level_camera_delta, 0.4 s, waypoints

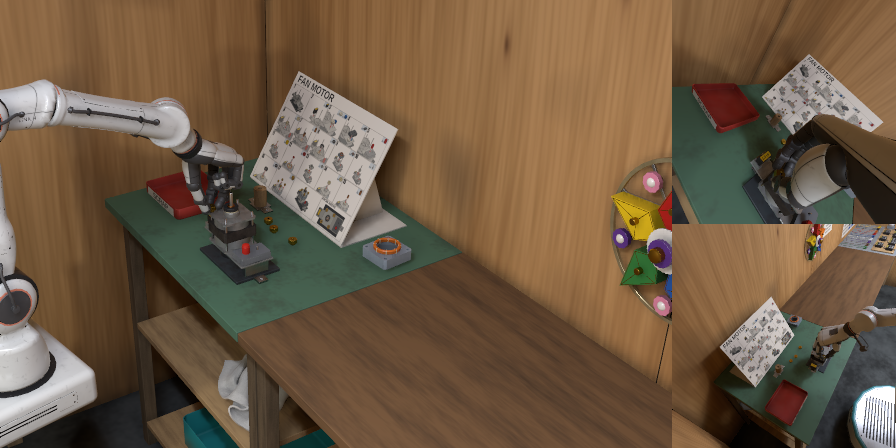R -261 1087 2005, 2 100 3, 55 -4 84, 8, tips 22 51 176, 34 79 178, 9 81 177, -14 57 88, -30 57 79. Camera 1217, 1 49 87, 100 -2 0

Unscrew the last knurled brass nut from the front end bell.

R500502499500470500492t504532487i496483493m499484493r500501495l500501496
